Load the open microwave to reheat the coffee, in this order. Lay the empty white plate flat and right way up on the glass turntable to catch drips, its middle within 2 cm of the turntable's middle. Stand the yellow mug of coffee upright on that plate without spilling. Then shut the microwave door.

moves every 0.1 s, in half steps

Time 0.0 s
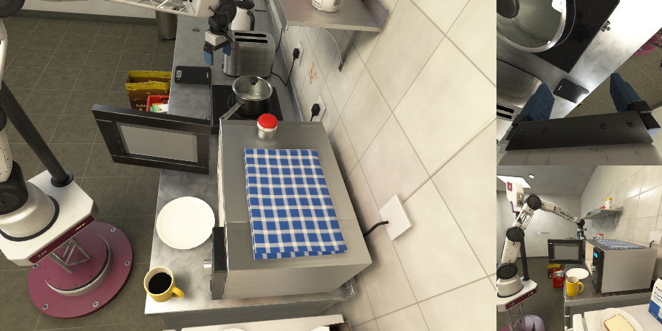C552 R490659511500600500435500424094e365570425

R500500500500500500495
R506500495
R513498484500502500489
R525496468500506500500
R539494451500508497493
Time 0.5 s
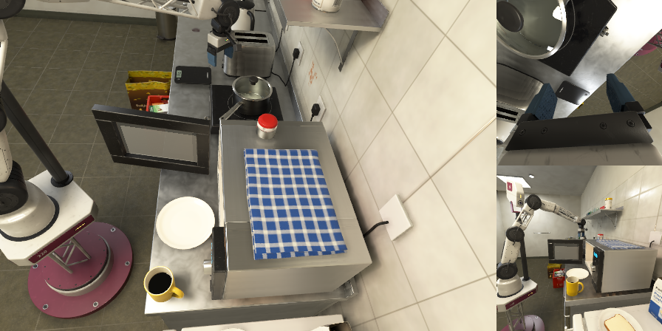C552 R494658506500600500433500425077e366570424

R551494430500510497500
R556490415500514497495
R554486406500514497500
R544484401499514498495
R532482396499514498500
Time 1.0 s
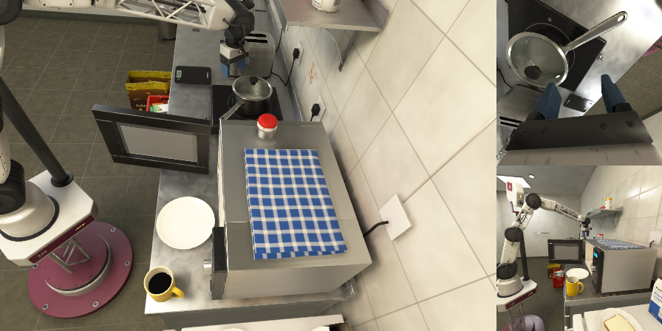C552 R506655486502600500426502433067e369569417

R518480392499514498494
R507478391499512498500
R497478392499512498500
R493484419499510498500
R496490461
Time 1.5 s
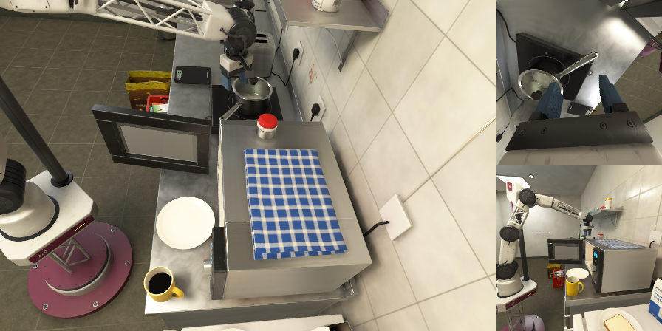C552 R507650459503600500419503442061e363565406

Re496506498
hold
Re497514500
hold
Re496516498
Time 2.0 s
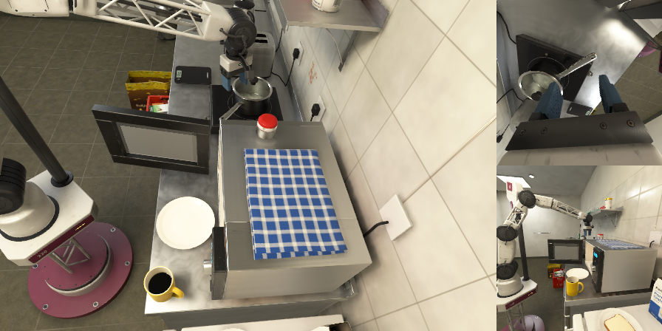C552 R507650458503600499419502442061e362567406

R499500496500500500495
R489492459500504500500
R482486423500510500500
R487486435e471500475
R495496473e487512490
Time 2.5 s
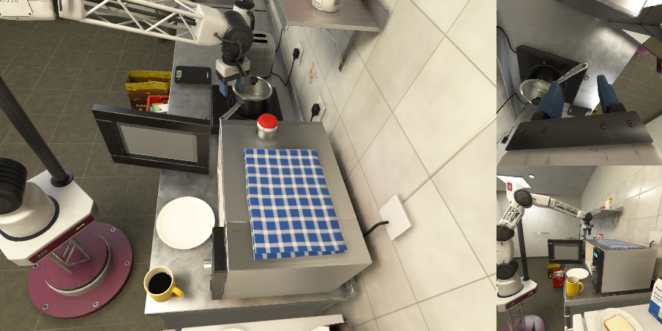C552 R505648447503600499416502445056e357568401

Re496516498
R498500501
R495498488500502500495e492510497
R484492451500506500500e473502481
R473484413499512498495
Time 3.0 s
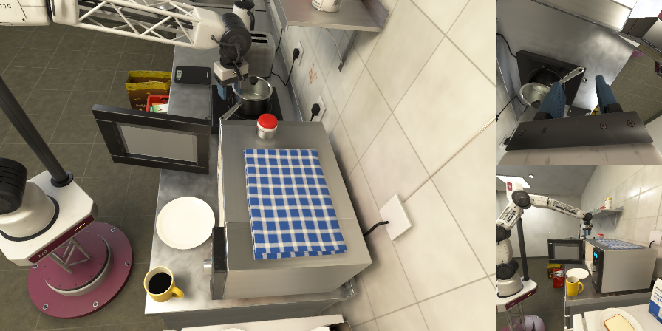C552 R503647440504600499415502448046e354570399

R466486395499514496500
R464488394499514490494
R463492395499514480500
R461498396498516473495
R458506399495516467500
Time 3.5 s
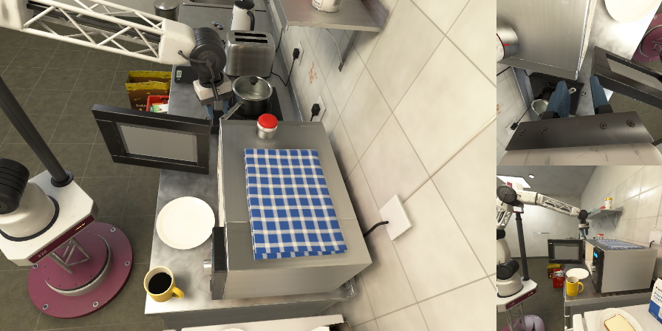C552 R493645412519598497410516460035e334566390

R455512402494516463495
R452518404493516461500
R447526408493516461494
R446536415494514463500
R442544420496510464495
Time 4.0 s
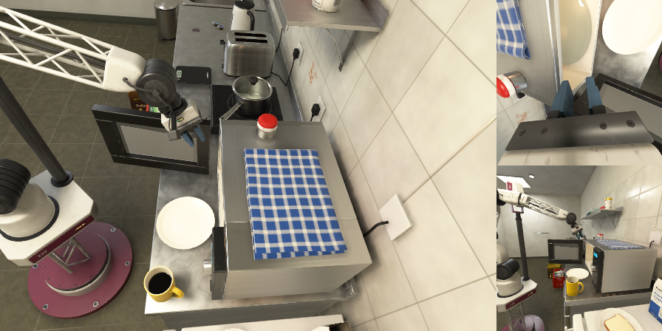C552 R480652388550586488416545471019e307567386

R440554427498508467500
R438560434500506469500
R439566441501504470500
R440572446503502473500
R443576452506500476500
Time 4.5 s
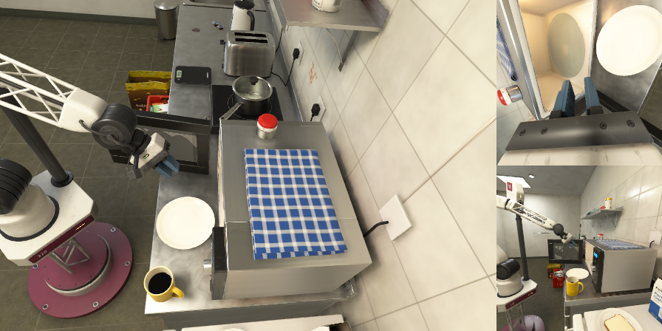C552 R464669372570570487430566475019e286573387

R448572461507500481497
R464554473505500488500
R479534484505500493500e492504507
R487526490503500495500e491514505
R485524492503500495500e485524505
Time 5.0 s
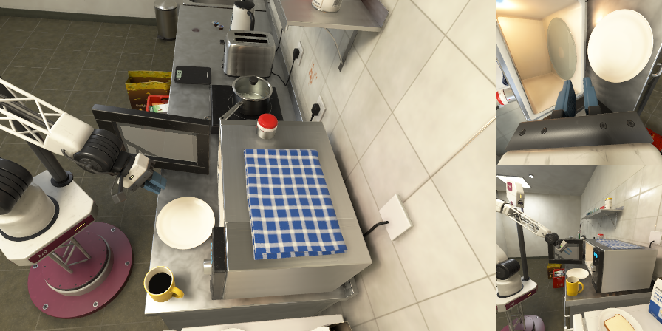C552 R456681366577563490437574478016e281575389

R484526490502498496500e482534507
R485524489502498496500e475546508
R487524490503500495500e471558509
R485526492503500495500e467564510
R485528492505500496500e468566512
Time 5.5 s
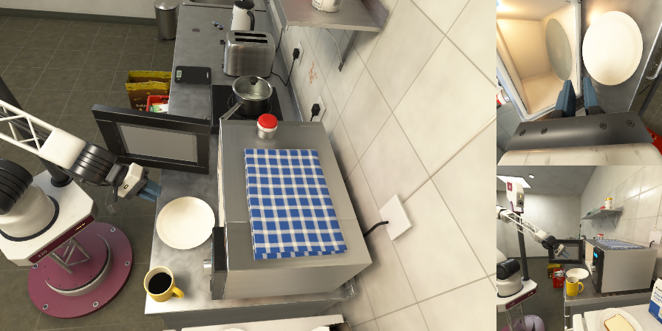C552 R453687364580560492440577479016e275588392

R486528493505500496500e471566512
R486528493503500495500e472564511
R485530492503498495500e474562512
R485528492505498496500e476560512
R486530493506500495500e476560512
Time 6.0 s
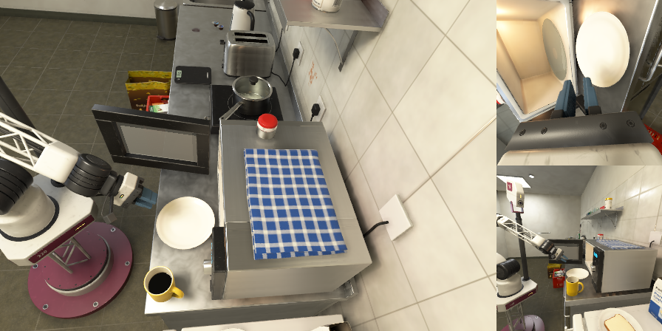C552 R449695362582557496443580482016e268604395

R484536493506500495500e475566514
R482542492507498496500e476568515
R482542492509498495500e480566517
R481544493509498495500e483560517
R478552493512498495500e486560520
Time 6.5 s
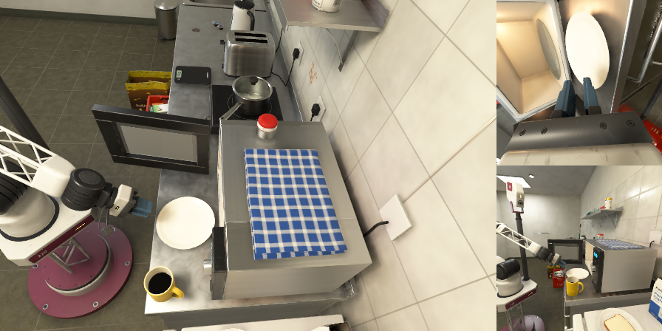C552 R445705360584554500447584487016e262621399

R477564491516496494500e491560521
R477560491516498494500e498542520
R484542493512498495500e505516512
R492520497
R497508500503500500500
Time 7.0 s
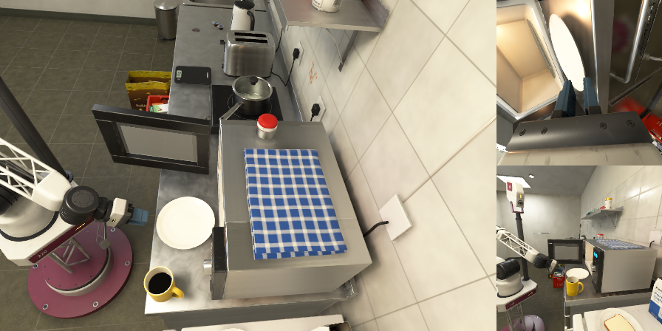C552 R440717358586550508451587495016e262630402

hold
hold
hold
R507508499e512496495
R516516500e522492489
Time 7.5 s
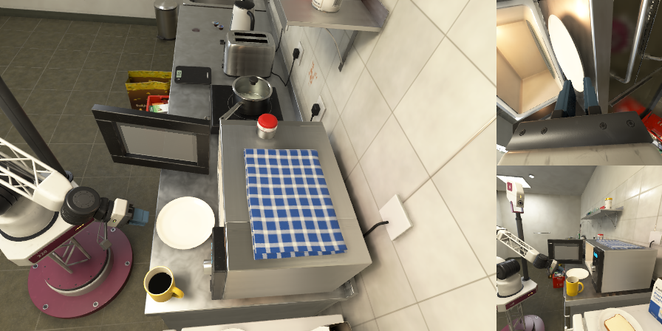C552 R441718358586550508450587496016e262629402

R523524502e538484483
R528528502e546478479
R530526501e548480480
R527520501e543484482
R523514502e534486487
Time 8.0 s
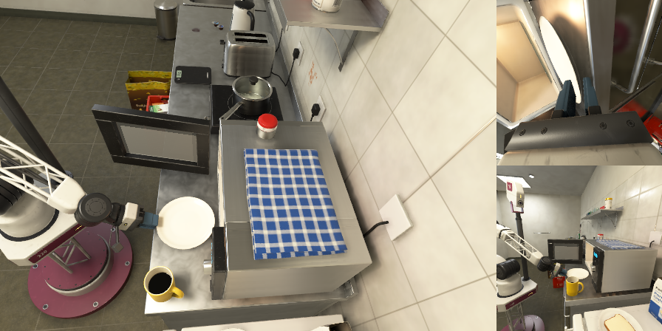C552 R448724358586550508450587496016e273625397

R521510503e529490488
R520506502e525490489
R517502501e522490492
R514504501e520492493
R511504501e516492494
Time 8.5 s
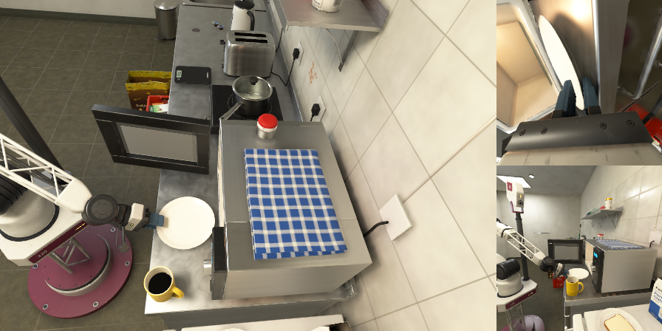C552 R452725359586550508450587496016e279621395

R507504502500500500484e510496497
Re506502498
hold
hold
hold
hold
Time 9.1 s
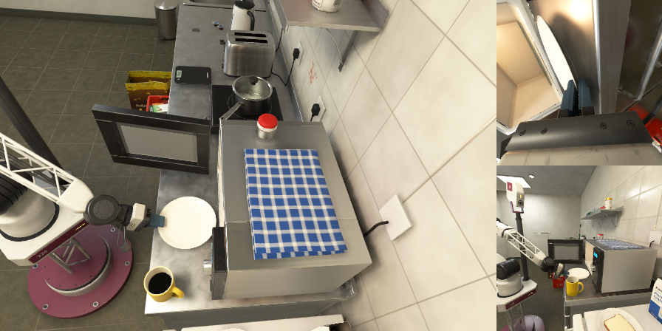C552 R453725359586550507450587496004e281621394

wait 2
R499494498
R496486498e501478502
R492474499e501460502
R490462501e498450501
R494452502e494452502
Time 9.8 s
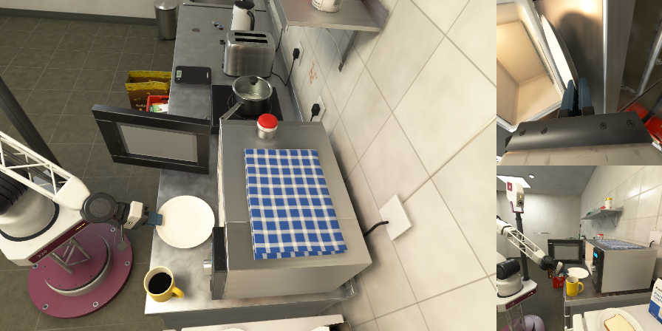C552 R451721359586551507450586496004e281613394

R497442503
R502434506
R505436506
R507448505
R504466505
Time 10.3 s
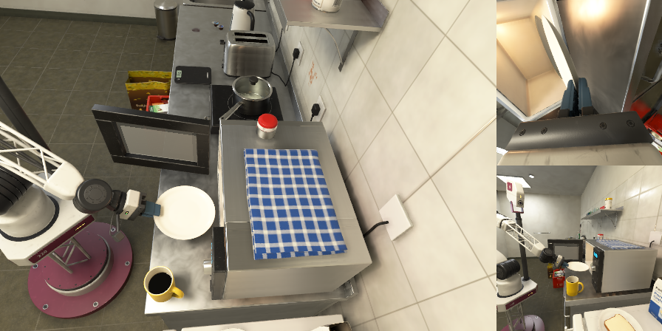C552 R452706360586551507449586495004e279602394

R501484502
R500494500
hold
hold
hold
R514498504
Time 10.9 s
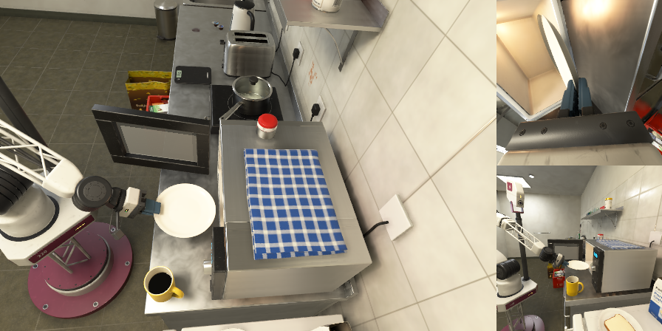C552 R452704360586551508449586496004e279601394

R532498507
R557498511
R580498516500498494500
R593498520
R598498522500500497500
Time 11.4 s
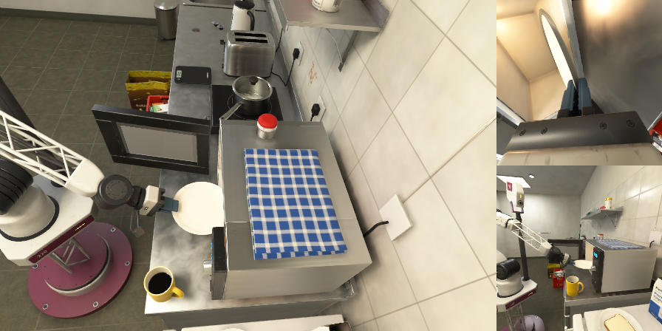C552 R468704364586550508450587495004e292603390

R599500520
R601500519
R602502518
R602502518
R602502518
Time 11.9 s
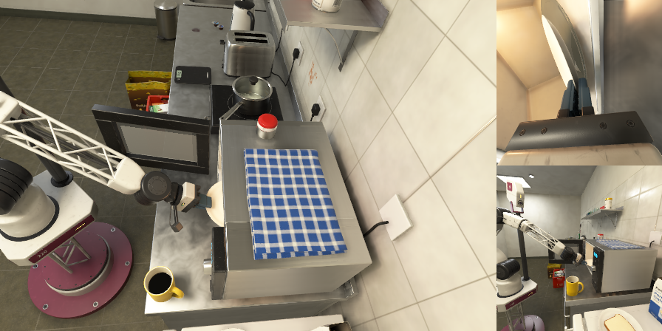C552 R495705369586550508450586495004e316605385

R599502518
R592506516
R580508513
R562512510
R544514505
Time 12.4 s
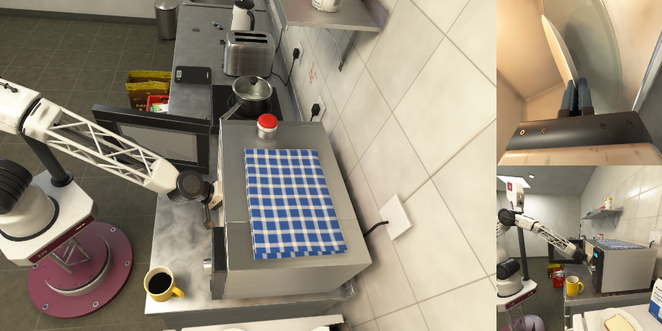C552 R517708373586550508450586495004e337609383

R527516501
R514514501
R506510500
R502510499500500500515
R499506498500500503500
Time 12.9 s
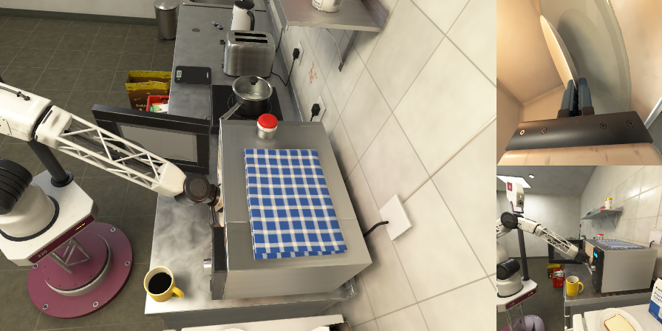C552 R521711373587549508451587496004e340614383

R500502500
hold
hold
hold
hold
hold
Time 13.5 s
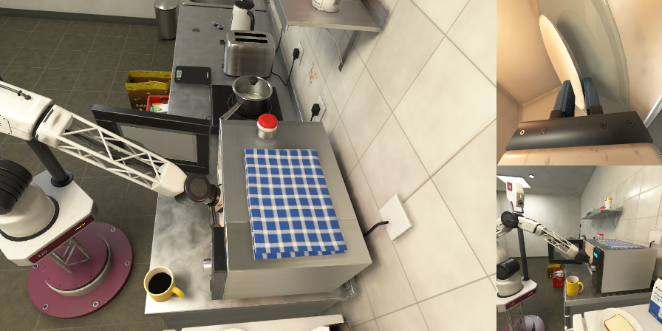C552 R521711373586550508450587496019e340613383

R496500498
R492498499500500500503
R480496498499498498500
R467494499496498498507
R448488495487494498500e449488505
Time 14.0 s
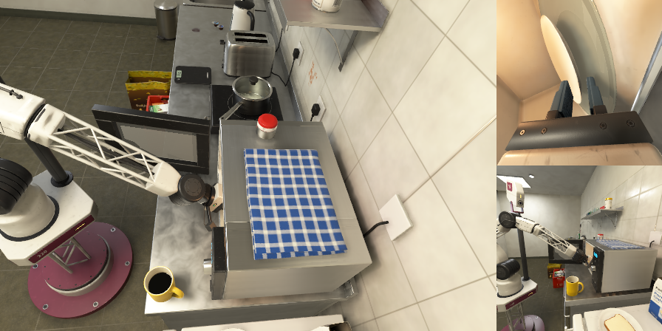C552 R516711373587549508451587493026e336613383

R429482495479488497511e433476505
R414472489472486495500e417470508
R406470483466486495517e408468510
R407472469462492498500e408472510
R414474455459498501519e413484512
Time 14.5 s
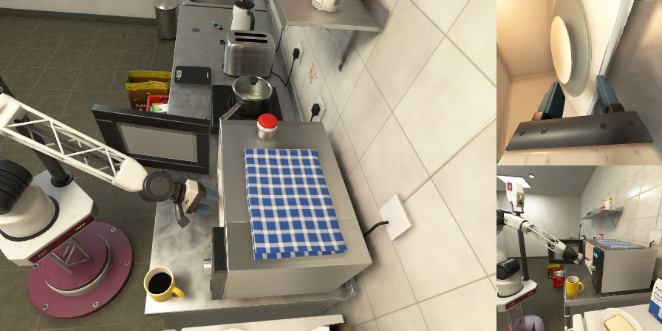C552 R493703367588548502456582463061e314607385

R430478449460504503500e423502511
R446484449464508504500
R454486447467512505517
R453484445466512503500
R451484442464512502500e437546512
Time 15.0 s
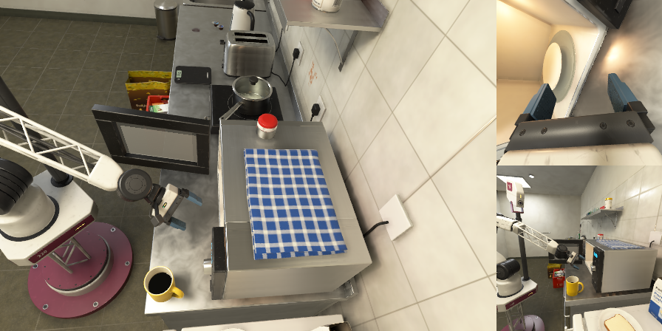C552 R479699353586547480450565443087e296613388

R448482439463514503507
R440482433459516504500e446524514
R433484425453516506500e451512516
R433494425452512509500e463496516
R436508428457508511500e480480514
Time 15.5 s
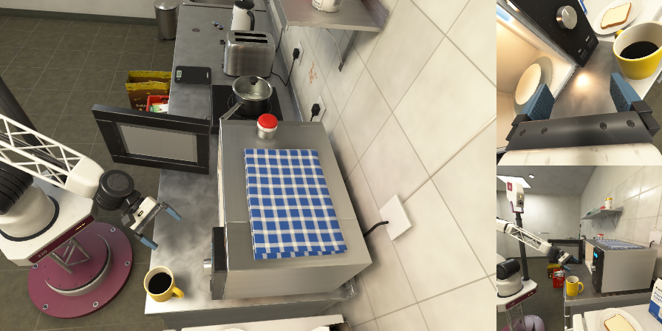C552 R464696337580539455441540430094e282618392

R438524434459506514500e495470512
R442534439462504517500e508464509
R448538445466502516500e516462507
R454536450470502515500e521466503
R466528463478502511500e520474502
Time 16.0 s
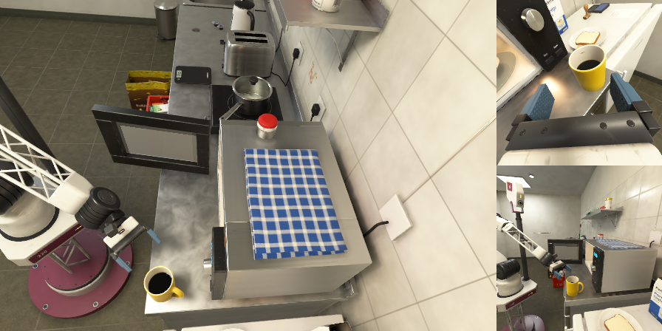C552 R449704320574532441436505423094e283611394

R479518476485500507500e514482501
R490508488e507490499
R496502495e504494499
Re502496499
hold
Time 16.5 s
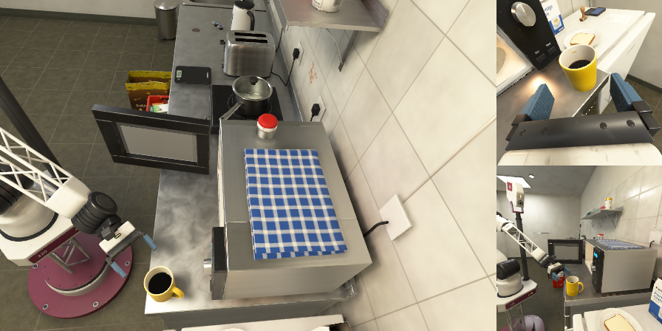C552 R447706318574531440436500423094e285608394

hold
R509502492
R518504484
R528506474
R534506469e552486481
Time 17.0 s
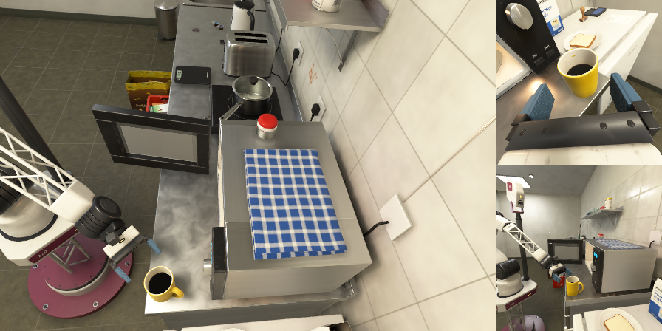C552 R451707314573531440436501423094e289609393

R538508467e558484479
R538508467e552494481
R536502469e550494481
R533502471e551484480
R527502477e543486482
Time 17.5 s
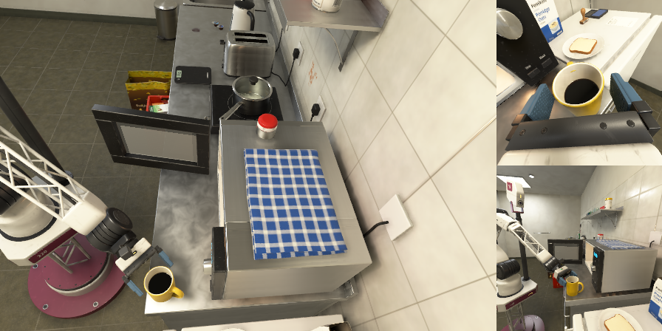C552 R461708306573531440436500423094e304605388

R523502480e529496488
R517500486e518502493
R512498490e512502495
Re506502498
hold
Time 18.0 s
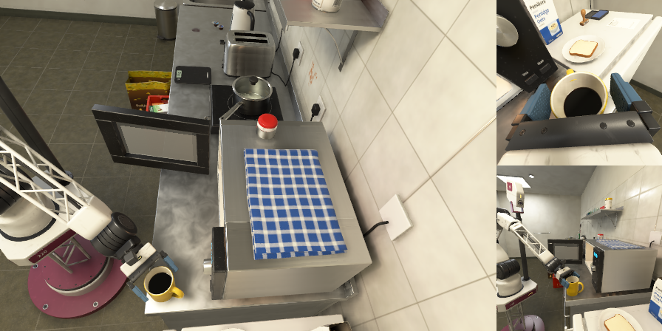C552 R464708303573531440436501423094e309605386

hold
R500500500498500501460
R500500500498500501460
R500500500500500500460
hold
R500500500500500500460
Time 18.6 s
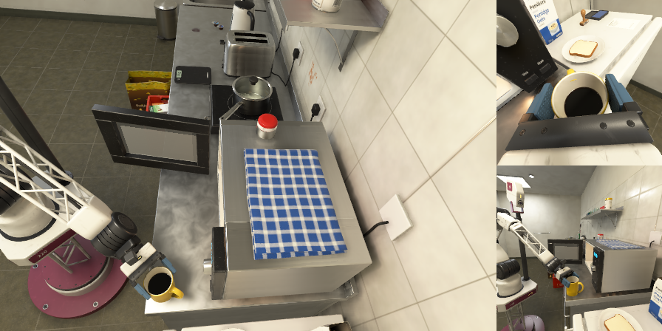C552 R464708303573531439436500423079e309605386

R500502500500500500490
R500502500500500500490
R500500500500500500490
hold
hold
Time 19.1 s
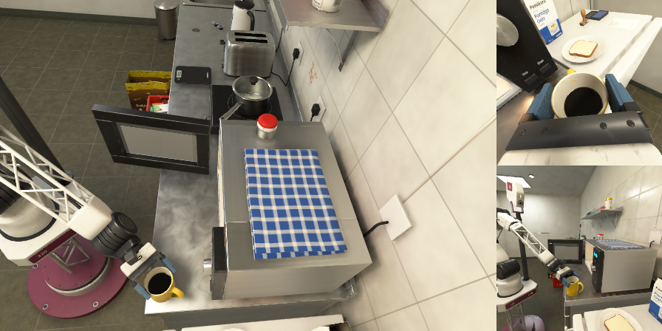C552 R464708303573531439436500423079e309605386

hold
hold
R500496500
R501490502
R501478507500498500500
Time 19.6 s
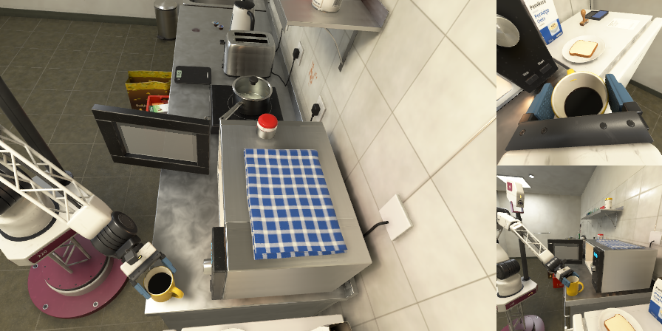C552 R464707304573531439436500423079e309604386

R500468516500496500500
R500460531500490500500e462500517
R499460548500484500500e449508520
R501458562500480500500
R503460571500476500500
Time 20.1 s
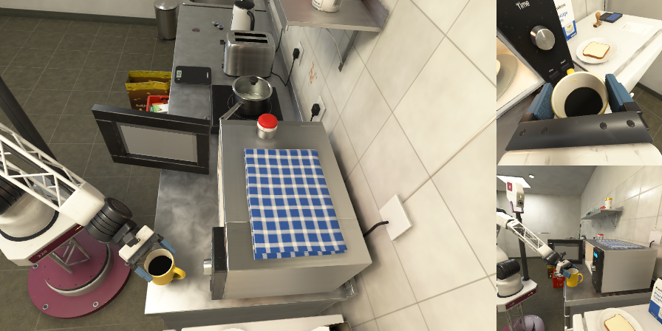C552 R464697315580531449447500415079e299604390

R510462576500476500500
R517466575499476498500e458520510
R528474576500478497500e482510500
R541478575500478500500e495512494
R549484576500480500500e514500488
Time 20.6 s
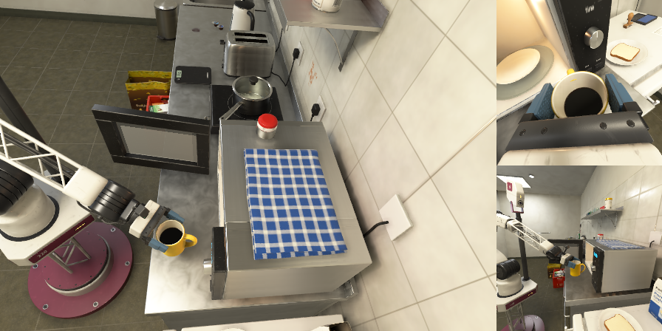C552 R471690335589531466465500407079e291607391

R552486576500480500500e524492485
R555486577500480500500
R555486577500480500500
R551488569500482500500e531494490
R542488559500484500500e533482490
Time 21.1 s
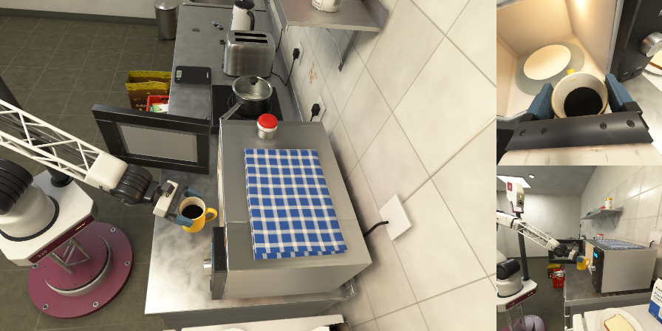C552 R485687353593531481480500402079e298606388

R531490542500488500500
R519494528499492498500
R509498513
R504498505
hold
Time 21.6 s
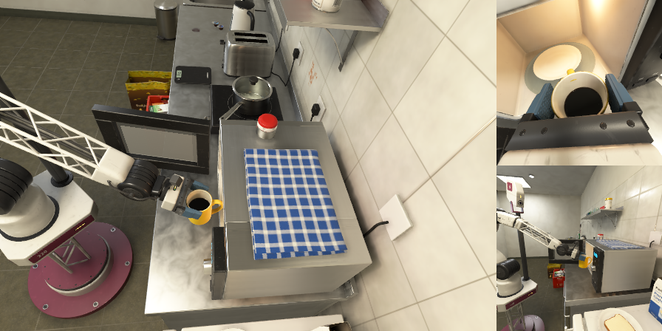C552 R488687358594531486485500401079e301604387

hold
hold
R512498505
R530498514502498499500
R553498525502494499500
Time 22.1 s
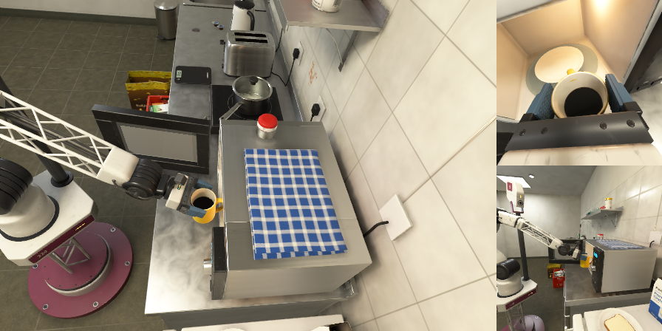C552 R493686360594531487486500401079e304604386

R568498534500492500500
R578498539500494500500
R581498536500494500500
R581500533500494500500
R579500527500494500500e573512496
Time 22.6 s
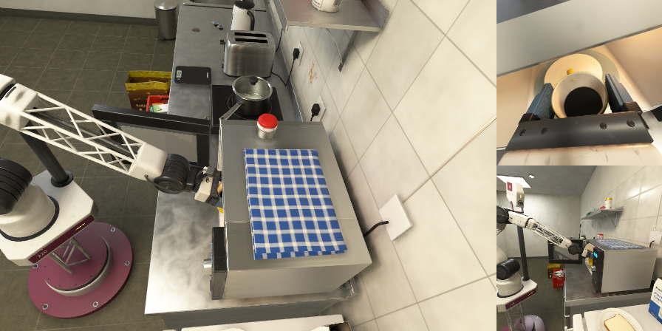C552 R513687369595531492492500400079e323604385

R578502523e571516497
R575504517499496498500
R569508512
R563512509500498500500
R555516506
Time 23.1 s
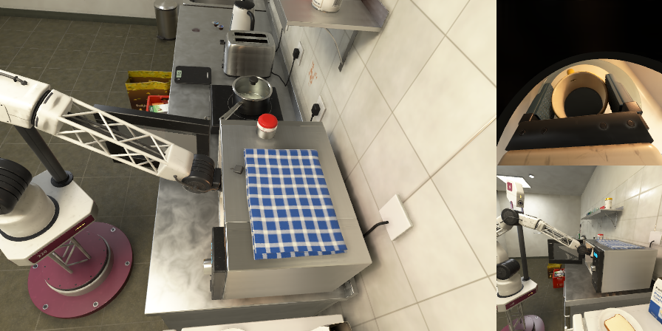C552 R532689373595531494494500400079e341608384

R545516503
R535514504
R528512502500498500500
R523510502
R514508501
